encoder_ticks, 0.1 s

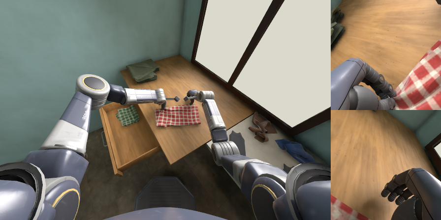R joints 11 39 -18 56 -162 47 172, 691 -187 780, 17 3 -99, 97 17 17, 42, tips 15 19 124, 21 75 125, 4 75 125, -12 76 121, -27 78 110. L joints 3 84 -124 57 67 -41 73, 623 16 776, -7 1 -100, -100 5 7, 0, tips 16 -39 124, 24 -50 125, 7 -51 125, -10 -40 62, -21 -39 55. Torso joints 553. Base. Head 0 52. Camera 109 0 1407, 61 0 -79, 0 -100 0
2177,2491,1840,2686,201,2583,4000,42,15,19,124,21,75,125,4,75,125,-12,76,121,-27,78,110,2087,3005,635,2692,2814,1577,2876,0,16,-39,124,24,-50,125,7,-51,125,-10,-40,62,-21,-39,55,553,0,0,2048,2049,2639

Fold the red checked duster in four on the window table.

2177,2490,1840,2684,202,2578,3998,42,14,19,124,21,76,125,4,76,125,-12,76,121,-27,78,110,2085,3004,636,2689,2816,1576,2873,0,20,-76,104,18,-32,115,4,-33,114,-10,-40,59,-21,-39,53,553,0,0,2048,2049,2639
